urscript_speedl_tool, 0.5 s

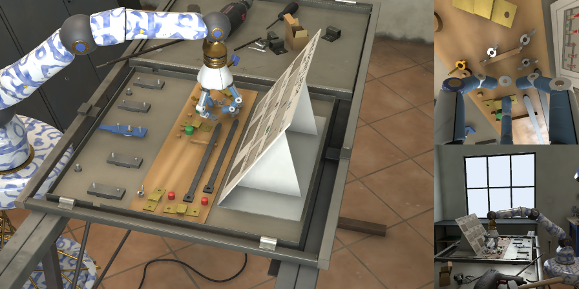R 6 1093 1579, 0 100 0, 42 0 -91, 34, tips 0 -25 133, 22 13 132, -22 13 133. Base. Camera 2024, 1 61 80, 100 -1 0

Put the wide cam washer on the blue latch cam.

speedl(in_tool([0.002, -0.003, 0.024, 0.00, 0.00, -0.03]), a=5)
rq_move(193)
set_thumb([0.000, 0.000, 0.000])
set_index([0.000, 0.000, 0.000])
set_middle([0.000, 0.000, 0.000])
set_base([0.000, 0.000, 0.000])
